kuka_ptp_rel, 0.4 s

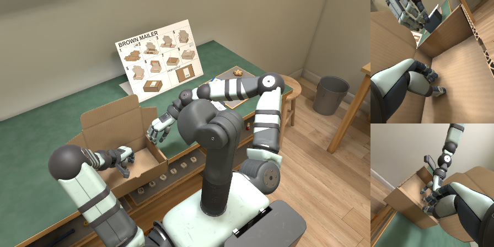R joints 141 43 37 112 4 -35 -82, 450 -83 910, 4 25 -97, 11 96 25, 13, tips 13 27 105, 18 52 106, 3 52 106, -11 52 103. L joints 140 10 15 113 -22 -2 -52, 486 33 821, 7 -15 -99, -51 85 -17, 27, tips 14 -13 106, 18 -53 105, 4 -53 105, -11 -53 102. Torso joints 563. Base. Camera -223 311 1753, 57 -44 -70, -61 -79 1

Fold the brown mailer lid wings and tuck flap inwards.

R: PTP_REL {A1 -4.33, A2 13.46, A3 -1.59, A4 -5.46, A5 -8.57, A6 -2.20, A7 -1.64}
R: GRIP(0.9)
R: SET_thumb({thumb_x 0.1, thumb_y 4.4, thumb_z 0.0})
R: SET_middle({middle_x 0.0, middle_y -5.8, middle_z 0.1})
R: SET_ring({ring_x 0.0, ring_y -5.7, ring_z -0.1})
L: PTP_REL {A1 -6.55, A2 -1.19, A3 0.89, A4 -14.75, A5 -0.40, A6 -7.78, A7 2.60}
L: GRIP(16.7)
L: SET_thumb({thumb_x 0.5, thumb_y -9.6, thumb_z -1.9})
